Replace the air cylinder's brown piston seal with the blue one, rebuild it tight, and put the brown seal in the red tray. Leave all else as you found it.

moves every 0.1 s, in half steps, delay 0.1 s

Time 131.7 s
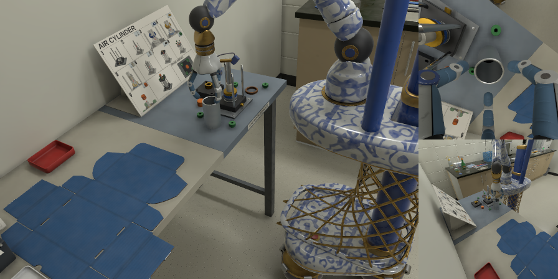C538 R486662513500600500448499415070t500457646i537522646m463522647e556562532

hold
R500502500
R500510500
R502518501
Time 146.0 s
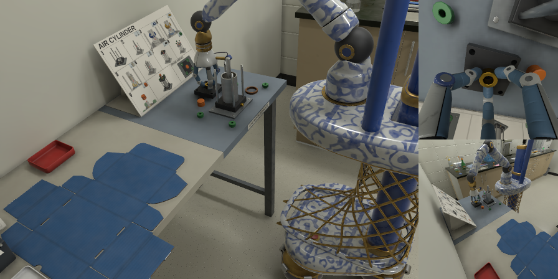C538 R482683567500600500427500432023t500480646i517510646m483510646e548576553

R502448497
R504424493
R508402491
R511392486
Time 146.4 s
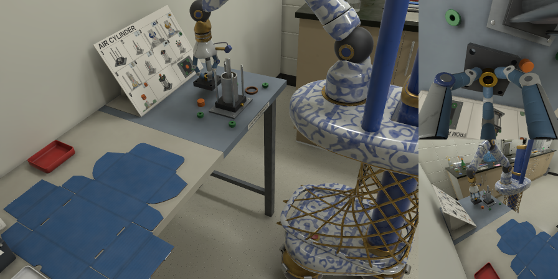C538 R483669566500600500427500432023t500480646i517510646m483509646e554569549

R512386484
R513388482
R517392477
R525398468
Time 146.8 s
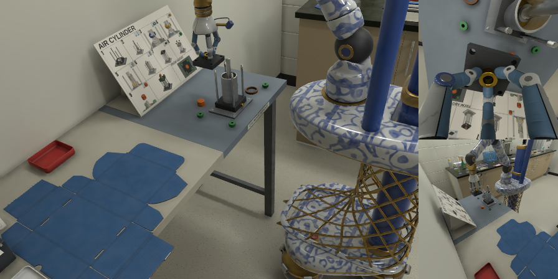C538 R487645562500600500427500432023t500480646i517510646m483509646e563561543

R537408453
R547424437i485489491m515492492
R554454425498502499500
R558482423
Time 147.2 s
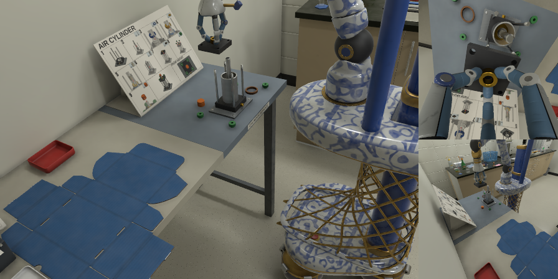C538 R496630549499600500426500432023t500480646i518510646m483510646e574553532

R547506440
R532518461
R515512481
hold
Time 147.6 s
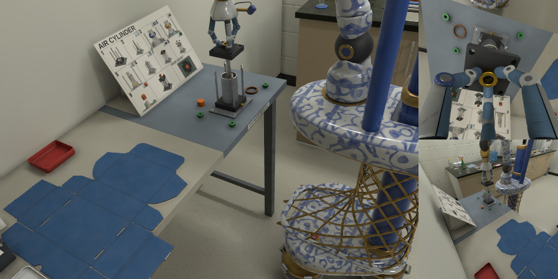C538 R503632540500600500426500433023t500480646i518509646m483510646e581550526

hold
hold
R500506500
R498512499499502497500
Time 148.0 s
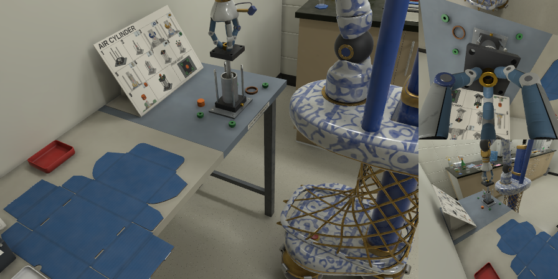C538 R503633540500600500426500433023t500480646i518509646m483510646e581550526

R498512499
R500512500
R502518501
R500524500
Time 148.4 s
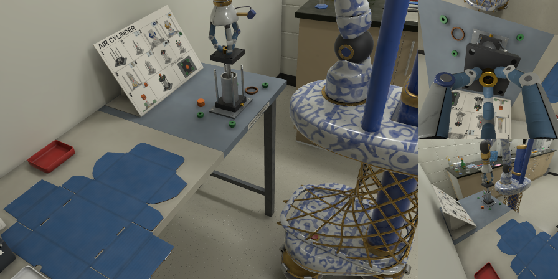C538 R503637540501600500426501433023t500480646i518509646m483510646e579551527

R500528500
R500530500
R500518500
hold
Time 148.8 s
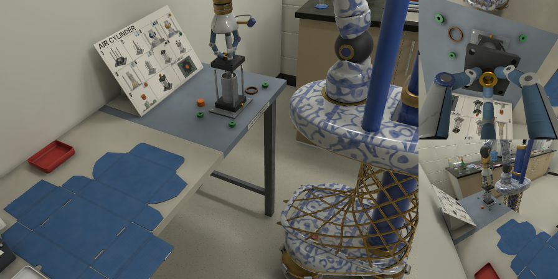C538 R503643540501600500426501433023t500480646i518509646m483510646e577552528

hold
hold
R500498500
R500500500
R501506498
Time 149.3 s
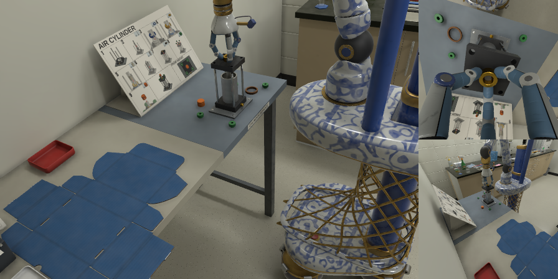C538 R503643540501600500426501433023t500480646i518509646m483510646e577552529

R501508498i484489491m514491493
R500508500
R500508500
R500508500
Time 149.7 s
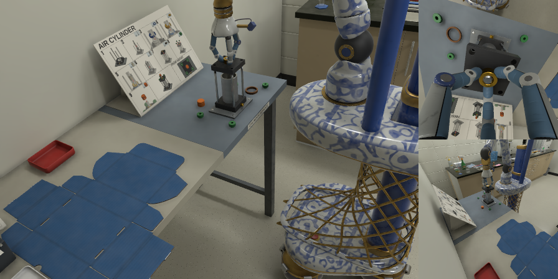C538 R503645539501600500426501433023t500480646i518509646m483509646e576552529

R500508500
R501510498
R501510498
R500508500
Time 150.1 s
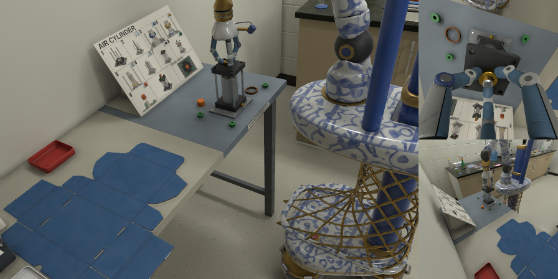C538 R503648539501600500426501433023t500480646i518509646m483509646e576552530

R500508500
R500508500
R500508500
R500508500
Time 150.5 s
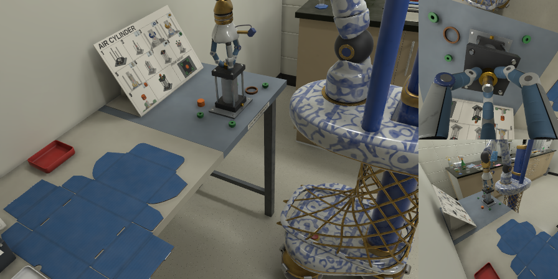C538 R503650540501600500426501433023t500480646i518509646m483509646e574553530

R501510498
R501510498502500501500
R500508500
R500506500
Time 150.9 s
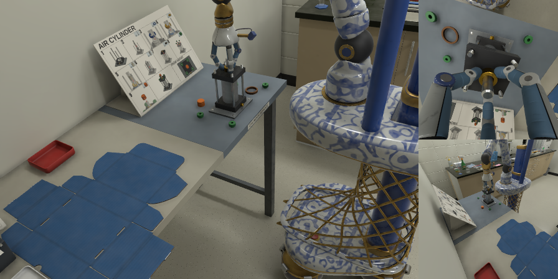C538 R503653539501600500426501433023t500480646i518509646m483509646e574553531

hold
hold
R500498500
hold
hold
hold
R500498500
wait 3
R500500500t500511495i488491493m511493494
Rt500504498i495496498m504497498
Rt500499500i501500500m499500500
Rt500499500i501501500m499501500
Rt500499500i502501500m499501500
Rt500498500i502501500m498501500
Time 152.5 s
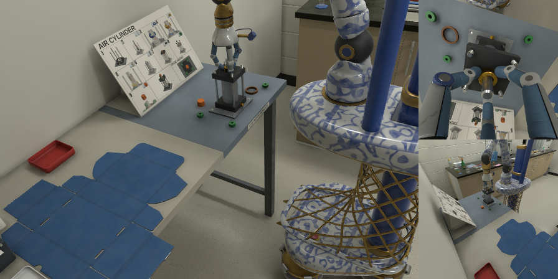C538 R503653539501600500426501433027t500478647i519510646m482510646e574553531

Rt500497500i502501500m497501500
Ri502501500m497502500
Ri502501500m498501500
Rm499501500
R500498500
R500484500
R500466500
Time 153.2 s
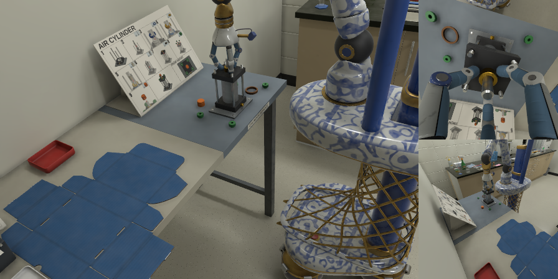C538 R503652539501600500426501433033t500475647i522511646m479512646e574553530

R501440498i500501500
R499424494
R498440473498502499500
R498472451498504499500
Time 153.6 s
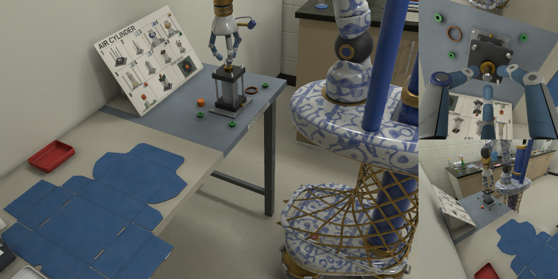C538 R503639538501600500425501433034t500475647i522512646m479512646e579551527

R499508431500506500500
R499538419500508500500m499501501
R499558419500508500500
R499570426500506500500
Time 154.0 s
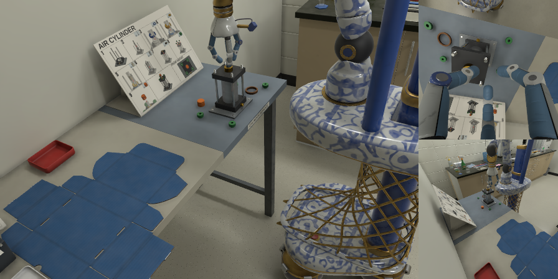C538 R502643523501600500422501437034t500475647i522512646m478512646e577551524

R500584441499504502500
R501594458499504502500
R499600471
R501602477499502502500
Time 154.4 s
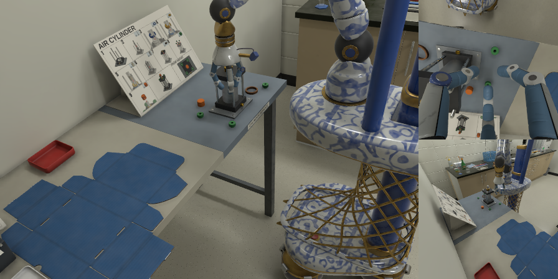C538 R502662511501600500420501440035t500475647i522512646m478513647e566555526

R500604481499502502500
R501600487
R502580494
R501558498
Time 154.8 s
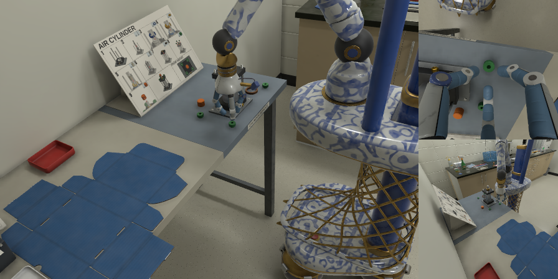C538 R502681508501600500419500441035t500475647i522512646m478513647e555561526

R500532500
hold
hold
R503496502
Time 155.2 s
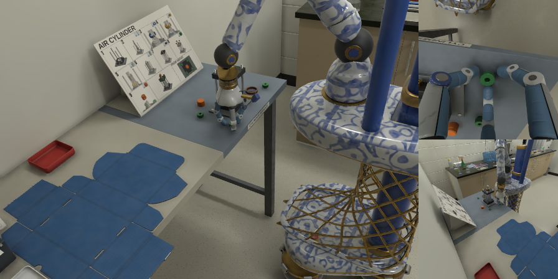C538 R502689507500600500420500441035t500475647i522512646m478513647e550564526

R503494502
hold
hold
hold
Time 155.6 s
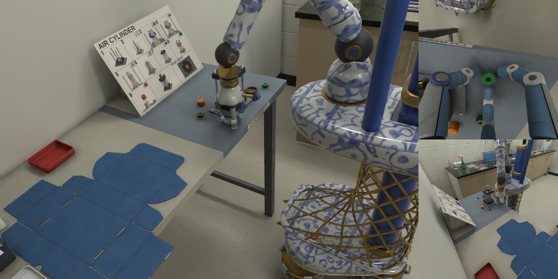C538 R503689507500600500420500441035t500475647i522512646m478513647e551564526

Rt500505500i496498500m505497500
hold
Rt500505500i496498500m505497500
Rt500505500i496498500m505497499
Rt500505500i496498500m505497499
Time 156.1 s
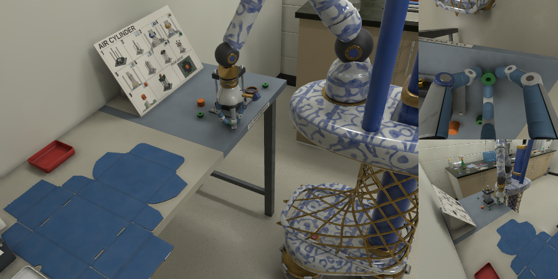C538 R503689507500600500420500441025t500480647i518510646m482510647e551564526

Rt500505500i496498500m505497500
Rt500502499i498499499m502499499
Rt500505497i494496496m506496496
Rt500508496i490494495m510494494
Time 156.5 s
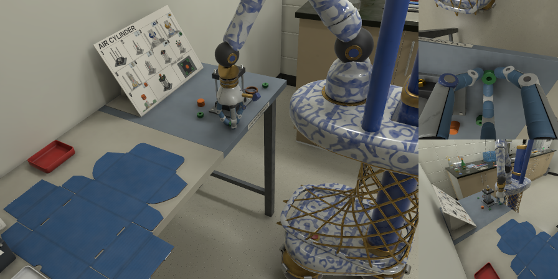C538 R503689507500600500420500441021t500483647i517510647m484509647e551564526

Rt500509496i489494494m511494494
R500494500t500508496
R500486500
R501470503i490494495
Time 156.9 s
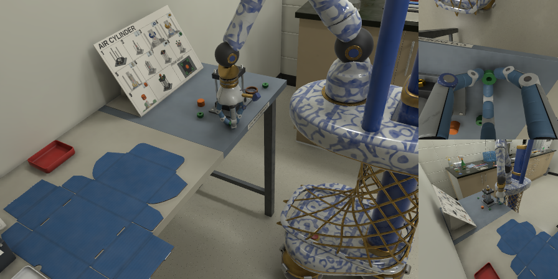C538 R503688507500600500420500441019t500484646i516509646m485508646e551564526

R500450504
R501428510
R503410518
R502402523
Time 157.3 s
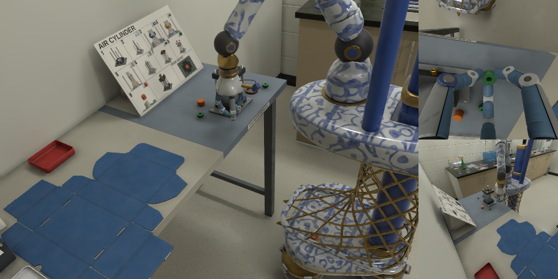C538 R503675509500600500420500441019t500484646i516509646m485508646e562557526

R503400525
R503400528
R505402534
R505416544
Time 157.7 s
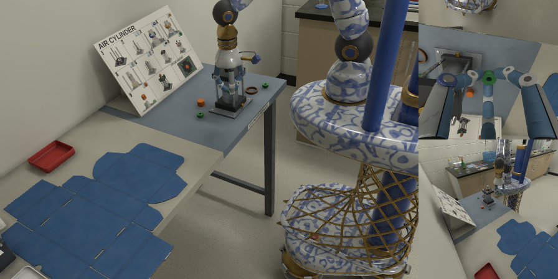C538 R504654515499600500420499441019t500484646i516509646m485508646e576551524

R506440554
R506472554501502498500
R505506544
R505518527
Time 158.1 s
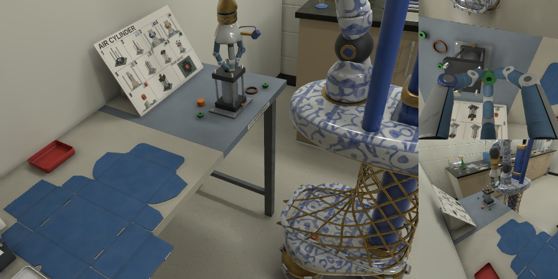C538 R505644525500600500419500441019t500484646i516509646m485508646e580550524

R502512511500500500500
hold
hold
R499506502
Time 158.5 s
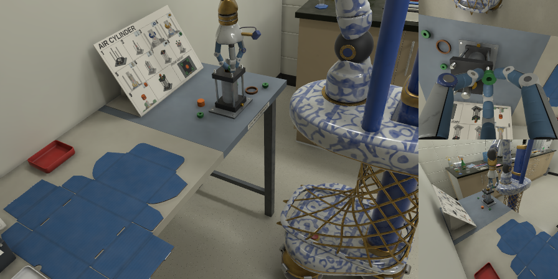C538 R506646528500600500419500441019t500484646i516509646m485508646e580550524

R498514503
R501516503
R502514501
R500514500
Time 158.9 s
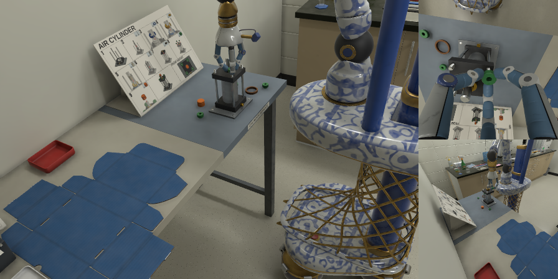C538 R505649528500600500419500441019t500484646i516509646m485508646e578551525

R500514500
R500508500
hold
R500500500
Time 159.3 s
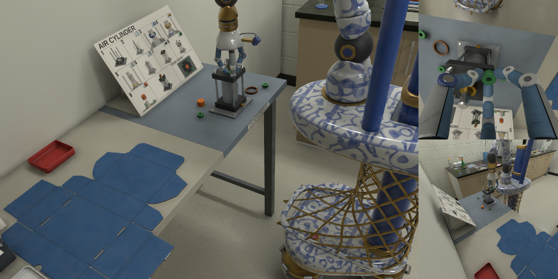C538 R505651528500600500419500441019t500484646i516509646m485508646e577551526

hold
Rt500506498i492495497m508497497
Rt500502499i497498499m503499499
Rt500499500i501500500m499500500
Rt500499500i501501500m499500500
Rt500498500i502501500m498501500
Rt500498500i502501500
Rt500494500i505503500m495503500
Ri504502500
Rt500496500
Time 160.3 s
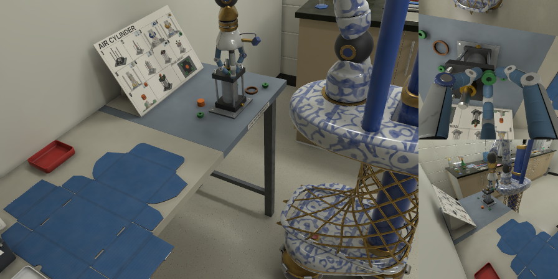C538 R505651528500600500419500441029t500478646i520512646m481511646e577551525

Rt500498500
R500496500m499501500
R502478501
R502456504
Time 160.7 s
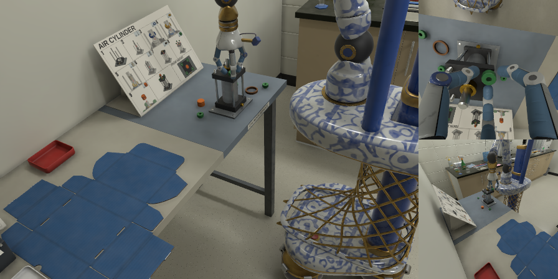C538 R505650528500600500419500441034t500475646i522513646m479512646e578551525

R513440517498504499500
R525438532498510499500
R540462549500514500500
R550498560500518500500
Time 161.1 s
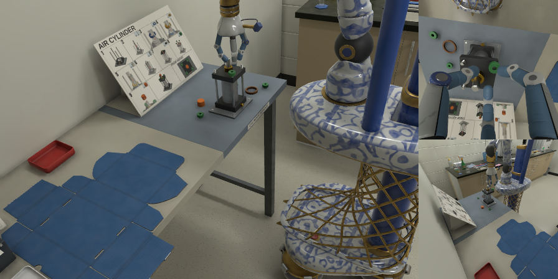C538 R509638533500600500416499445034t500475646i522513646m478513646e586549521

R554534565498520499500
R553558566501518498500
R550572563501516498500
R549578557501516498500
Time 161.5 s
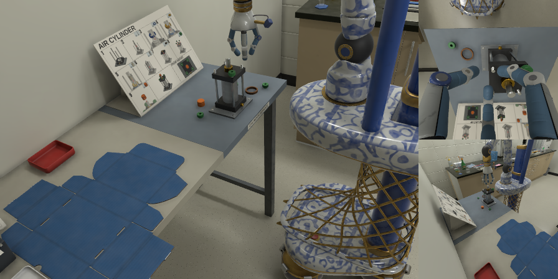C538 R519645545500600499410499456034t500475646i522513646m478513646e589549521

R544580554501516498500
R542582550503516499500
R542586550502514501500
R540586549502514501500
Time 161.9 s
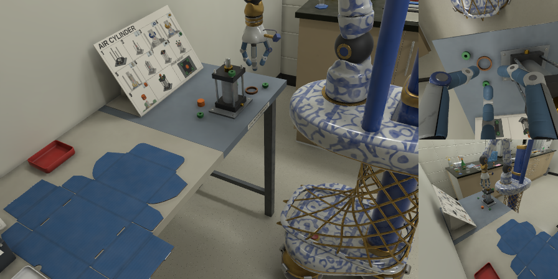C538 R530665559500600499405500468034t500475646i522513646m478513646e583551531

R538586545503514499500
R531584536503512499500
R519572522
R508554510
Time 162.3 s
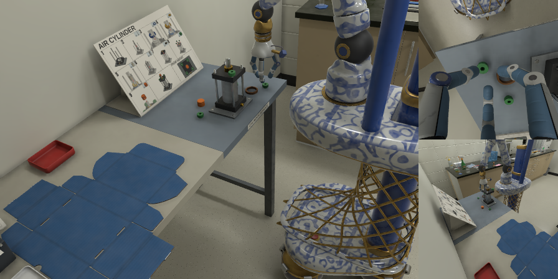C538 R537684568500600499403500477034t500475646i522513646m478513646e576556543

R502528501
hold
hold
R498500499
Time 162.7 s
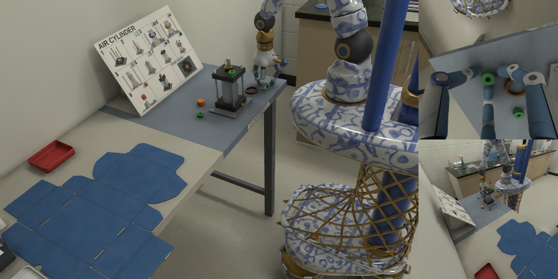C538 R538689568500600500403500477034t500475646i522513646m478513646e573557545

Rt500502500i498499500m502499500
Rt500505500i496498500m504498500
hold
Rt500505500i496498500m504498500
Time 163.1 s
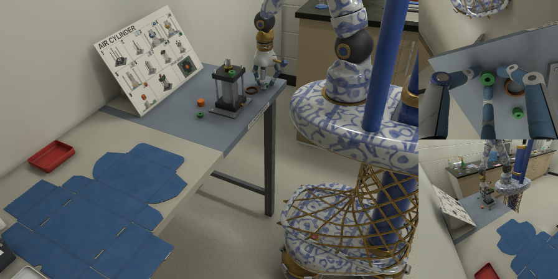C538 R538689568500600500403500477031t500477646i521512646m480512647e573557545

Rt500505500i496498500m504497500
Rt500505500i496498500m504497500
Rt500502500i496498500m504497500
Ri498499499m502499499
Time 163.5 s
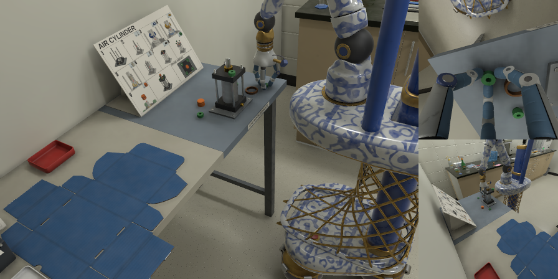C538 R538689568500600500403500477021t500482647i516509647m484510647e573557545

Rt500505498i494497497m506496497
Rt500508496i491495495m510494494
R500498500t500509496i490494495m512493494
R500492500
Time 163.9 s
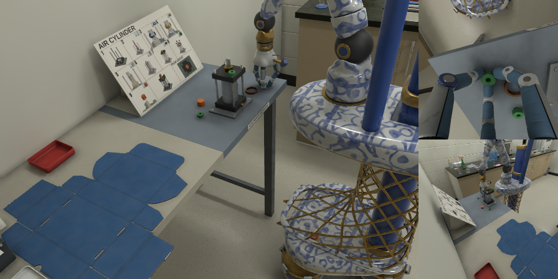C538 R538689568500600500403500477019t500483646i515509646m484509647e573557545

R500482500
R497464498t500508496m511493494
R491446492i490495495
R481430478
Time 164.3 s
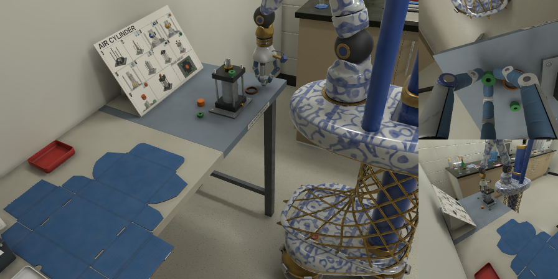C538 R537683568500600500403500477019t500484646i516508646m484509647e576555542

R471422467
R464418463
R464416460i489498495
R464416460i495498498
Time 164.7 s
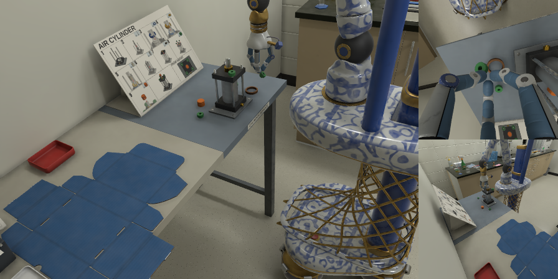C538 R530664560500600501403500477001t500491643i507504642m493504642e585550528

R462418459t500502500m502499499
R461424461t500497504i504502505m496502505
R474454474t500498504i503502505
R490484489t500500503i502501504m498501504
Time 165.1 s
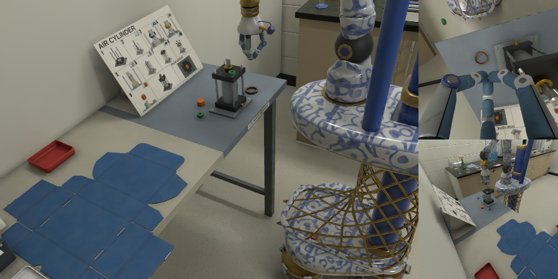C538 R523649552500600501403500477006t500489646i510506646m490505646e588549522

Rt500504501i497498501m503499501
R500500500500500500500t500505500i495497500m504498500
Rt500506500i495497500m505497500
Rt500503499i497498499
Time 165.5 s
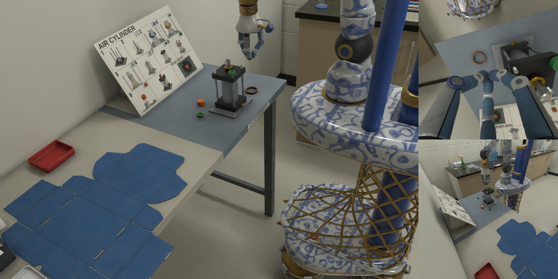C538 R523649551500600500403500477001t500492647i508504647m492505647e588549522

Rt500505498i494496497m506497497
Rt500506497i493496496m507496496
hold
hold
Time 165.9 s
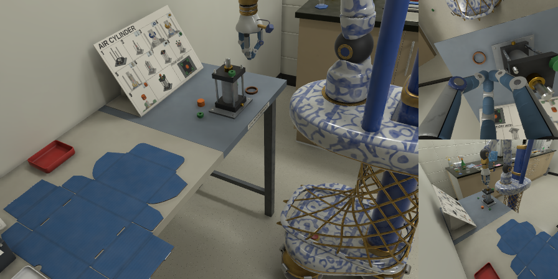C538 R523649552500600500403500477000t500493647i507504647m493504647e588549522

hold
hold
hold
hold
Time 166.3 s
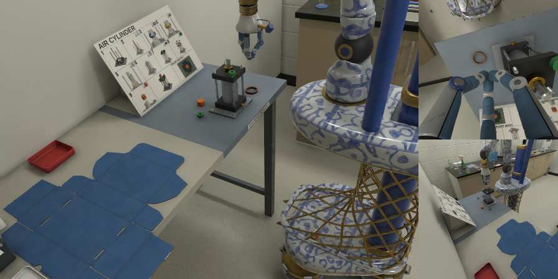C538 R523649552500600500403500477000t500494647i507504647m493504647e588549522

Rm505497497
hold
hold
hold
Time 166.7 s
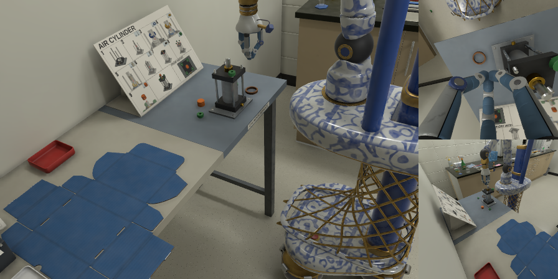C538 R523649552500600500403500477000t500494647i507504647m493504647e588549522

R510498511500508500500t500501499i498498498m502499498
R520498525500516500500t500481502i515508502m485509502
R530496538500526500500t500460502i536520502m465520502
R537496547500534500500t500452499i542524499m458524499
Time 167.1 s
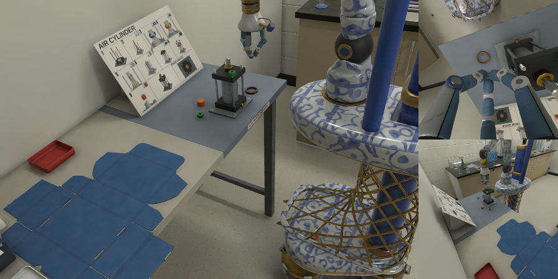C538 R526649555500600500401500485014t500484649i512507648m487508648e589548522

R543496551500538500500t500465497
R543496551500538500500t500484497
R542496553501538498500
R544496554501538498500m498501500
